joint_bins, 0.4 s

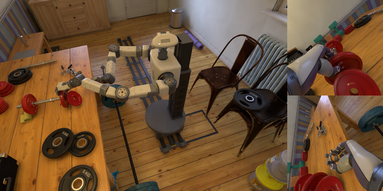R joints 95 17 -99 96 33 -106 -137, 675 -100 866, 99 -2 -10, -7 -82 -57, 39, tips 15 26 124, 21 76 125, 4 84 125, -12 76 122, -28 78 109. L joints 91 3 -65 37 47 -46 25, 856 22 911, 42 -10 -90, -88 20 -43, 19, tips 17 -32 123, 20 -68 125, 4 -64 125, -12 -63 121, -28 -63 109. Torso joints 453. Base. Camera 405 1026 1806, -12 -66 -74, -97 23 -6

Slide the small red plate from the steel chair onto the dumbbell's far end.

128 128 128 129 128 127 128 65 128 128 128 128 128 128 128 128 128 128 128 128 128 128 128 126 137 128 148 125 120 136 10 127 129 128 128 129 128 128 128 128 128 129 128 128 128 128 128 128 128 128
